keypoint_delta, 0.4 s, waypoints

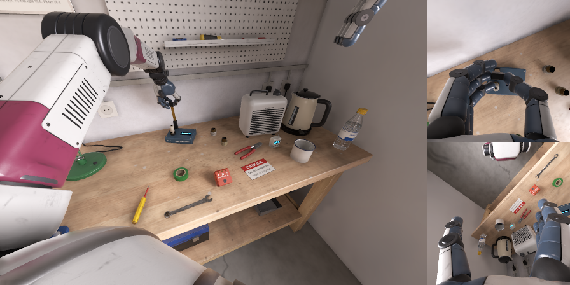R 250 3 226, 0 100 0, -91 0 41, 126, tips 0 -75 145, 23 74 147, 0 74 147, -23 74 147. L -217 308 744, 5 88 46, 99 0 -10, 18, tips 0 16 143, 23 -13 145, 0 -19 146, -23 -13 145. Camera 1381, 0 60 80, 100 0 0

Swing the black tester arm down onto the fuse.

R500500500 L494528441485497506514497503t500495498i500500499m500507498r500500499
